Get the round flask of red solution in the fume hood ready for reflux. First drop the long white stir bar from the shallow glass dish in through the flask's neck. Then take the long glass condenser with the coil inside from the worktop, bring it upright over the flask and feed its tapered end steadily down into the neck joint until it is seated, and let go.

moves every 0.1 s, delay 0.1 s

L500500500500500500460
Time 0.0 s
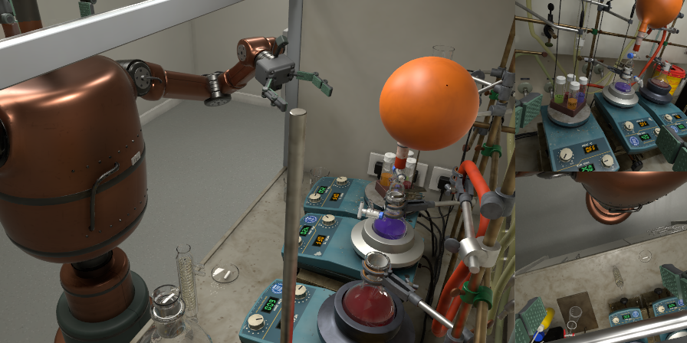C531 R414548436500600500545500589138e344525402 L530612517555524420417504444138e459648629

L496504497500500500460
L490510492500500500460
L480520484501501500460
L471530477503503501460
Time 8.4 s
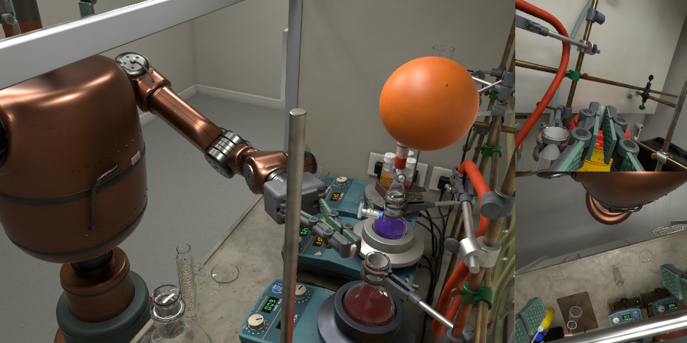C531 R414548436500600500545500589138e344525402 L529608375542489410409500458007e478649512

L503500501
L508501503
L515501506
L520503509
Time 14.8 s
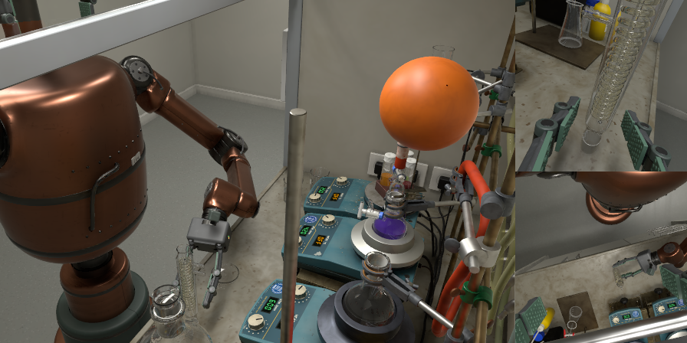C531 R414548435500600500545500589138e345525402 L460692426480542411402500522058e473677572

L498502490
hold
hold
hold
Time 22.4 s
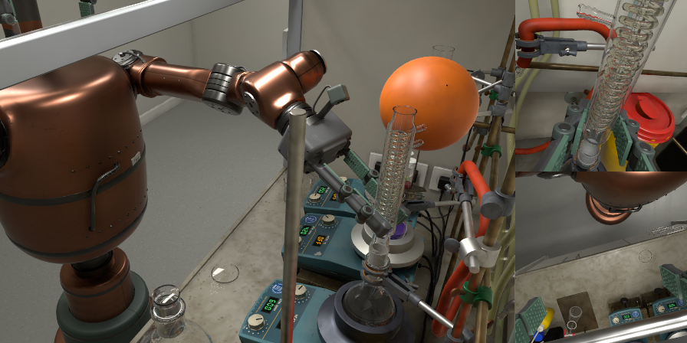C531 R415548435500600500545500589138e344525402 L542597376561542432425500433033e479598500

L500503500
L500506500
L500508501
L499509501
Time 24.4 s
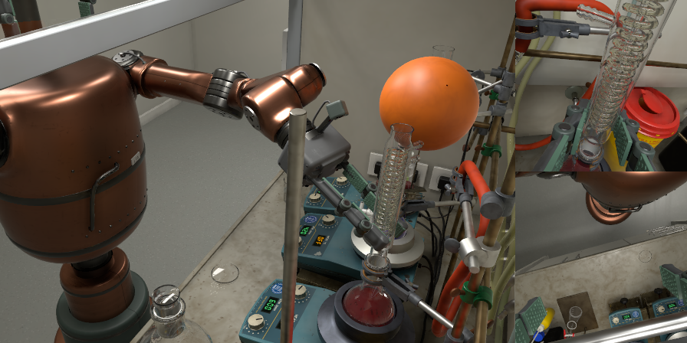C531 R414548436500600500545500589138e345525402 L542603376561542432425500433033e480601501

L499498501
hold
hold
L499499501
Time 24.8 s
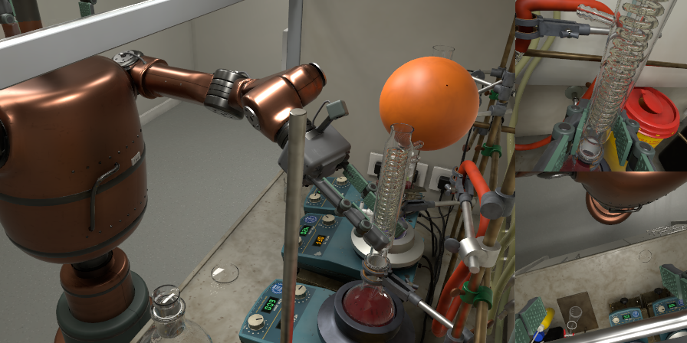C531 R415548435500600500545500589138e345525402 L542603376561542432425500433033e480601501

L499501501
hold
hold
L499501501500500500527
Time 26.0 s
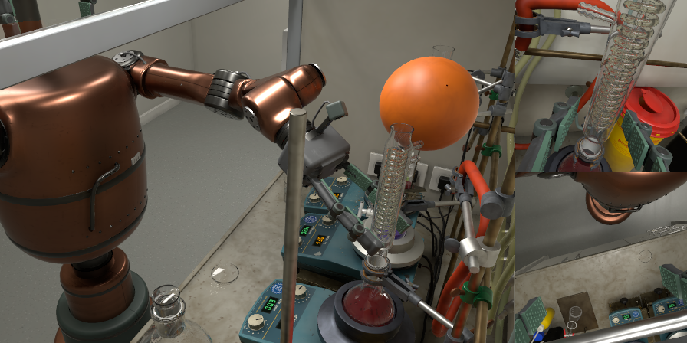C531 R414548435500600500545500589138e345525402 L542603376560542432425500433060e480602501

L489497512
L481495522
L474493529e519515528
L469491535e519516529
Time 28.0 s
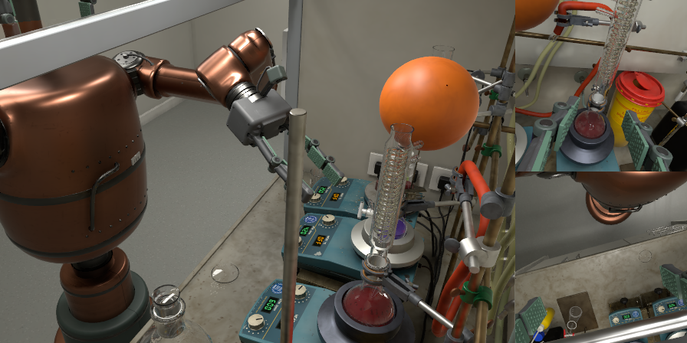C531 R414548435500600500545500589138e344525402 L521597400560542432425500433060e493609522

hold
hold
hold
hold
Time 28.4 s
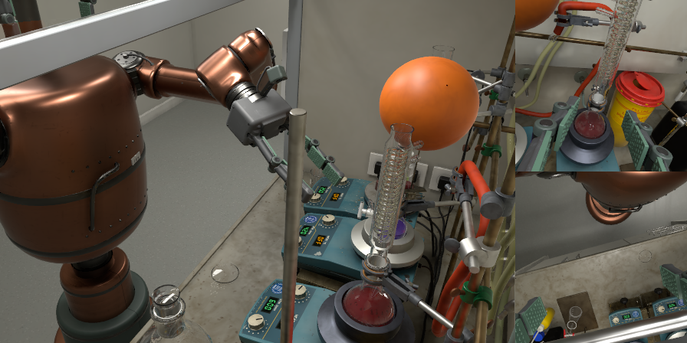C531 R414548435500600500545500589138e344525402 L521597400560542432425500433060e493609522

hold
hold
hold
hold
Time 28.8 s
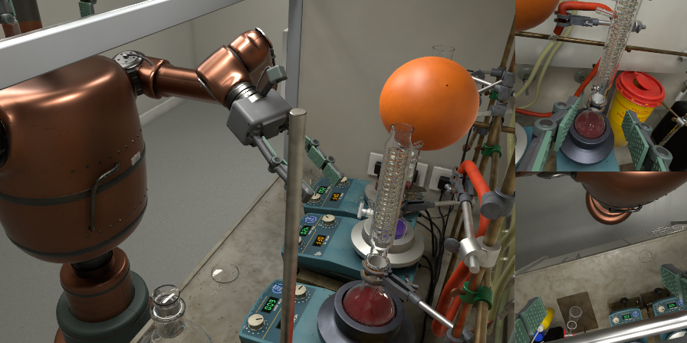C531 R414548435500600500545500589138e344525402 L521597400560542432425500433060e493609522

done
